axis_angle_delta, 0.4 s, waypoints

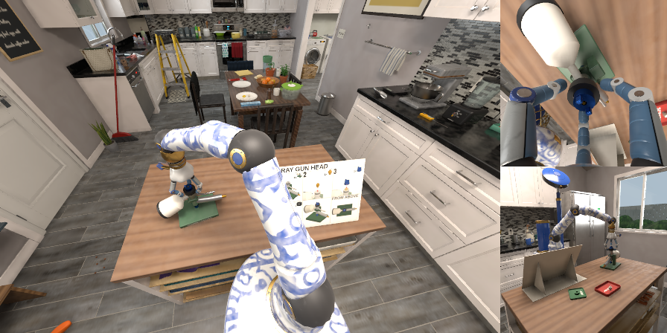R 491 317 177, 1 -1 -100, 58 -81 1, 58, tips 0 -37 146, 32 18 147, -32 19 147. Base. Head -10 45. Camera 20 137 745, 70 -12 -71, -17 -98 0

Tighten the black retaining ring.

position: 0.0 0.0 0.0; rotation: 0.00 0.01 1.00 47.1; gripper: 5.9; thumb: 0.0 0.0 0.0; index: 0.0 0.1 0.0; middle: 0.0 0.0 0.0
base: 0.0 0.0 0.0
